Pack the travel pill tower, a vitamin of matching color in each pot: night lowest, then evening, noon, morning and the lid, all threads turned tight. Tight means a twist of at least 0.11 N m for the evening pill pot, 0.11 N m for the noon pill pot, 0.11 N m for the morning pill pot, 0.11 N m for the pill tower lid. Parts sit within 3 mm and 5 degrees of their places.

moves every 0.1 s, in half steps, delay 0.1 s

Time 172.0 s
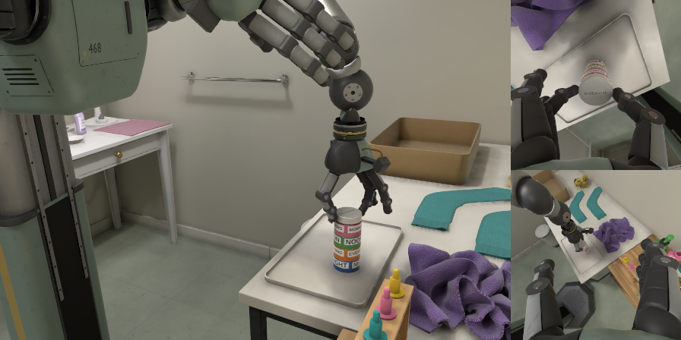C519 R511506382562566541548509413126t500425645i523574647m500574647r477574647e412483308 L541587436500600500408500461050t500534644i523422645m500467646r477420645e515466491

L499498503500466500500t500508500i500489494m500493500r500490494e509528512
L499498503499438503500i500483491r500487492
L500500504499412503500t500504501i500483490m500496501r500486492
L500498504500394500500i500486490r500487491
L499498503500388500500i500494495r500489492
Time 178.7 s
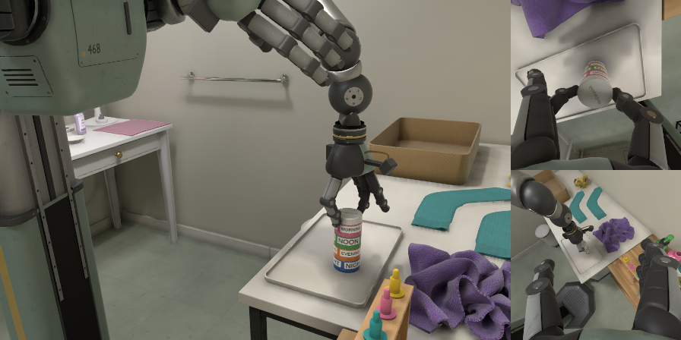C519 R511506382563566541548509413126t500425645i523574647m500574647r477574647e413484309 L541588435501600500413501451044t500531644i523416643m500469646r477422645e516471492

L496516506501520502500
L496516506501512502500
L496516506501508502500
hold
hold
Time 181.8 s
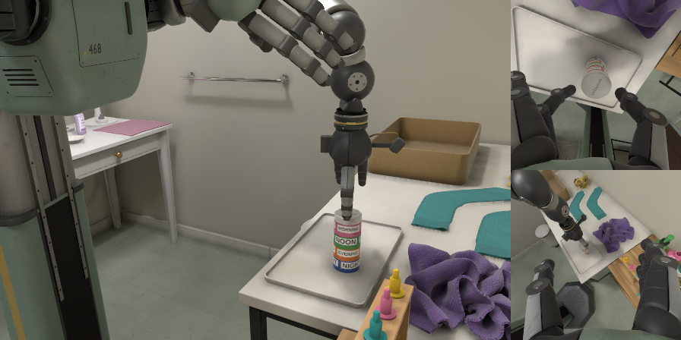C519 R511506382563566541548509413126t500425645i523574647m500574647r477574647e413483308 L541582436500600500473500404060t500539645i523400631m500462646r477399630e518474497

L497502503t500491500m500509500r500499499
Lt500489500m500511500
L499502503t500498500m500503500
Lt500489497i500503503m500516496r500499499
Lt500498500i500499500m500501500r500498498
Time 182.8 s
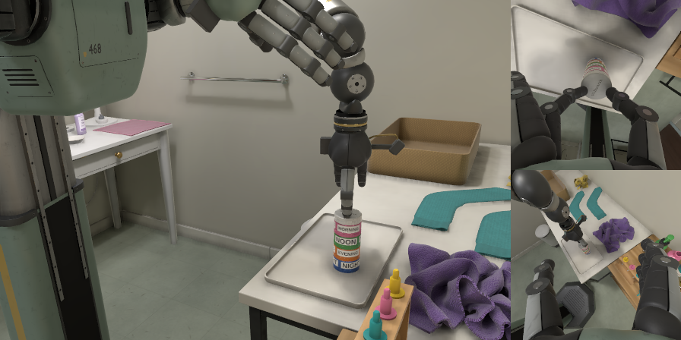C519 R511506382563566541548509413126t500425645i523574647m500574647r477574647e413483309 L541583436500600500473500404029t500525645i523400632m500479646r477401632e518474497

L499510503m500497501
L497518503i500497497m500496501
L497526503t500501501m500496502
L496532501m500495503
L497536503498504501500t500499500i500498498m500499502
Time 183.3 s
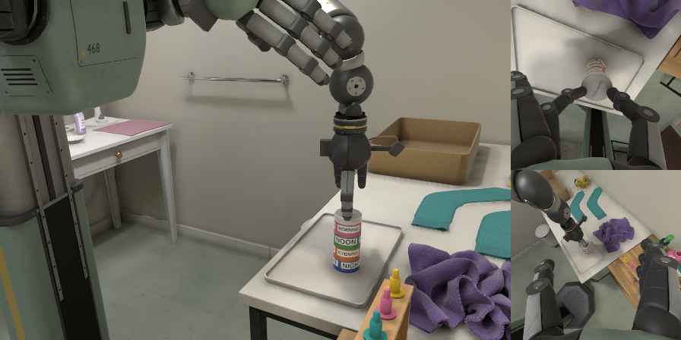C519 R511506382563566541548509413126t500425645i523574647m500574647r477574647e413483309 L541584436501600500473500404030t500526644i523400632m500478643r477401632e518475497

L497536503498526501500t500496499i500500499m500505501r500499499
L497536503501554502500t500493498i500503502m500510499r500502502
L497536503501584502500t500489497i500505504m500515498r500505504
L495534504502600499500t500488497i500505504m500516497r500506504
L493532511502594499500t500491499i500504503m500510500r500506504
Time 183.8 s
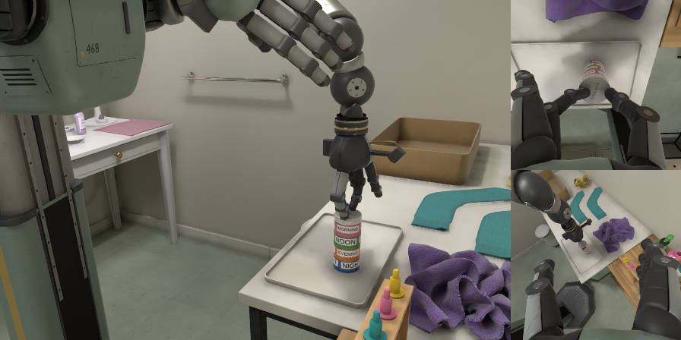C519 R511507382563566541548509413126t500425645i523574647m500574647r477574647e413484309 L541585434500600499426499433013t500520641i523408638m500490640r477406636e517472494

L495530515504572499500t500498501m500500502r500506504
L497528516504540499500t500503504i500502501m500492505r500507504
Lt500506504m500488506r500507504
Lt500507504i500499500m500486506r500504502
Lt500508504i500500499m500485506
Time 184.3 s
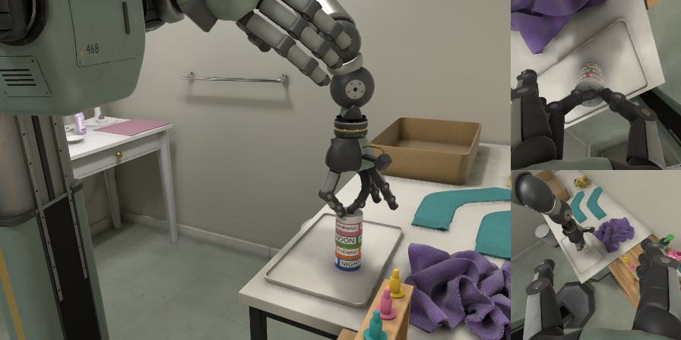C519 R511506382563566541548509413126t500425645i523574647m500574647r477574647e413484309 L541585434500600498408499461005t500516640i523410639m500494639r477415642e516469492

Lt500507504i500498498m500487506r500496498
L497524514t500500502i500496497m500497503r500495497
L496520512t500491499i500494496m500509498r500498499
L495514510t500487496i500496497m500515494r500502501
L495510510i500500499r500505503
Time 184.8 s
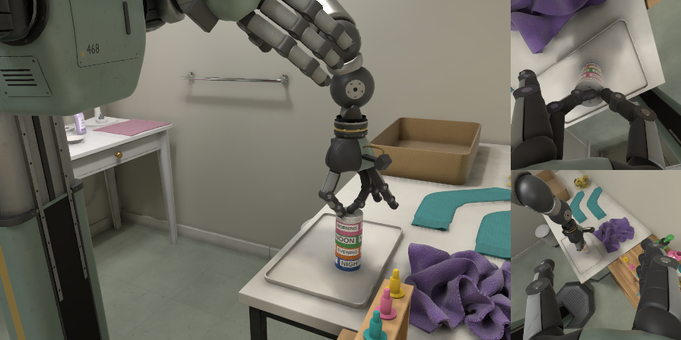C519 R511507382563566541548509413126t500425645i523574647m500574647r477574647e413484309 L541586435500600499408499460000t500512639i523408638m500498638r477412640e516469492

L496504506i500502502m500510495r500505503
L494500502t500493498i500505503m500509496r500505503
L494496502t500495498i500507504m500507496r500504502
L496494500t500496499m500506497
L496490500t500507506i500485489m500487508r500480486
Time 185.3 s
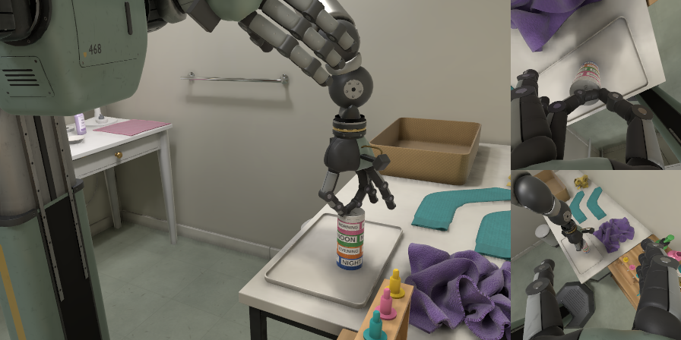C519 R511506382562566541548509413126t500425645i523574647m500574647r477574647e413484309 L540585434500600500408500461000t500511640i523415642m500498639r477419644e516468492

L496488500t500507505m500489507
L496488500t500499501i500488492m500502501r500486490
L496486501t500503502i500494495m500495503r500493494
L499482503t500499500m500500501
L499486503t500501502m500492503
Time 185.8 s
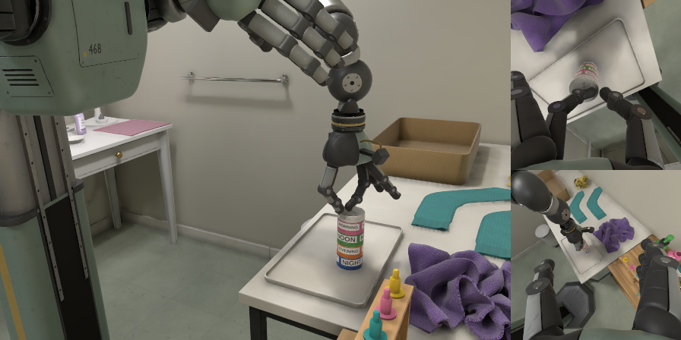C519 R511506382563566541548509413126t500425645i523574647m500574647r477574647e413483309 L540581434500600500408500461008t500516644i523399631m500490645r477399631e515466492

hold
L499498503i500499499m500496501r500499499
L497496503499498498500t500502500m500497500
L490482512495486493500t500505500m500495500
L482464526489472487500t500509500m500492500
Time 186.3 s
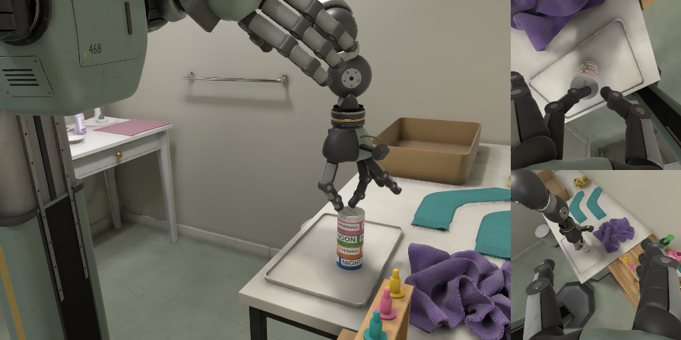C519 R511507382562566541548509413126t500425645i523574647m500574647r477574647e413483309 L539579434502600499410502457015t500517645i523398630m500484646r477398629e515464495

L471440547479454478500t500511500m500489500
L459426560470442471500t500512500m500488500
L463442550470450477500t500513500m500487500
L474466533478464487500t500513500m500488500
L489488515490480495500t500513500m500488500
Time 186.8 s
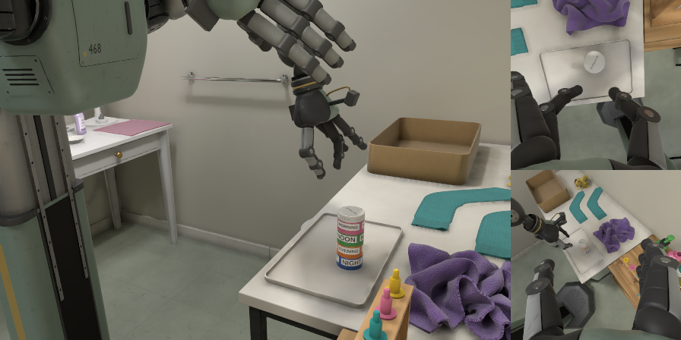C519 R511506383563566541548509413126t500425645i523574647m500574647r477574647e412483309 L531565446526595483437503423047t500533645i523399630m500468647r477397629e513457521

L496496501497494499500t500513500m500488500
L497500499t500513500m500487500
Lt500510500
hold
hold
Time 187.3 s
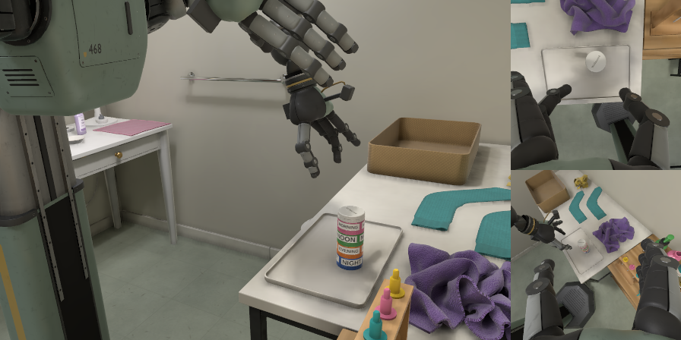C519 R511507382562566541548509413126t500425645i523574647m500574647r477574647e413483308 L531565446527595482439503421077t500548645i523399630m500453647r477397629e513457522

hold
hold
hold
hold
hold
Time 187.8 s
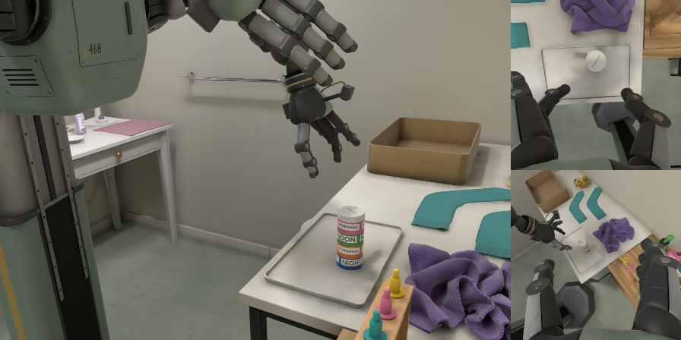C519 R511507382563566541548509413126t500425645i523574647m500574647r477574647e413484308 L531565446527595483439503421079t500549645i523399630m500452647r477397629e513457522

hold
hold
hold
hold
hold
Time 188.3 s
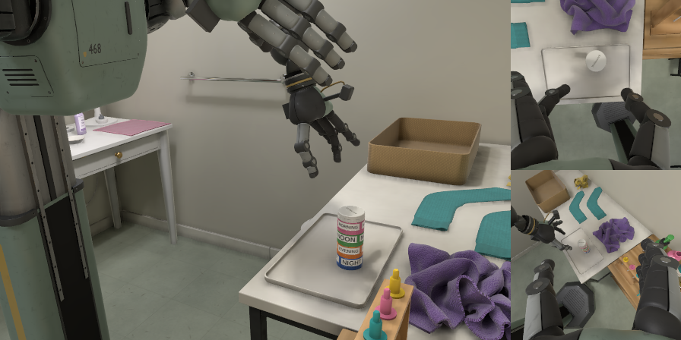C519 R511506382563566541548509413126t500425645i523574647m500574647r477574647e413484309 L531565446527595483439503421079t500549645i523399630m500452647r477397629e513457522

hold
hold
hold
hold
hold
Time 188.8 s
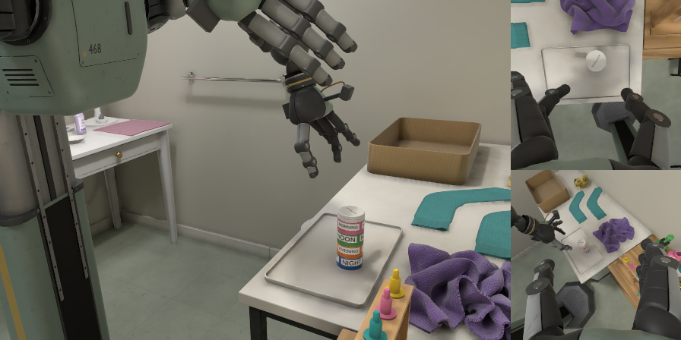C519 R511507382563566541548509413126t500425645i523574647m500574647r477574647e413484309 L531565446527595483439503421079t500549645i523399630m500452647r477397629e513457522

done
